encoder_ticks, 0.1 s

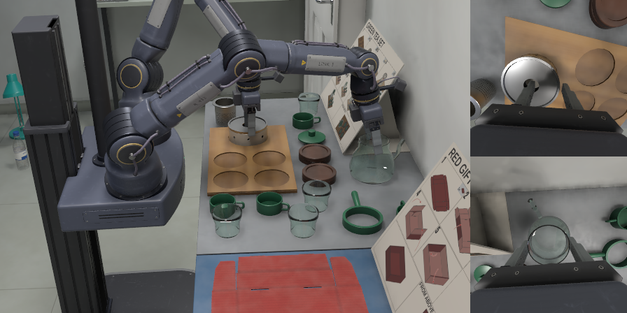R joints -11 57 1 50 -25 66 17, 679 -128 102, 21 0 -98, 1 -100 0, 79. L joints -20 28 6 116 -28 49 51, 373 81 63, 0 0 -100, 8 -100 0, 55. Torso joints 442. Base. Camera 265 -1587 871, 3 88 -48, 100 -6 -3
1923,2692,2056,2619,1768,2804,2246,79,1816,2367,2112,3366,1729,2602,2633,55,442,0,0,2048

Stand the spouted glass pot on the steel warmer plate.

1923,2695,2056,2616,1769,2805,2246,71,1816,2367,2112,3366,1730,2602,2632,55,442,0,0,2048
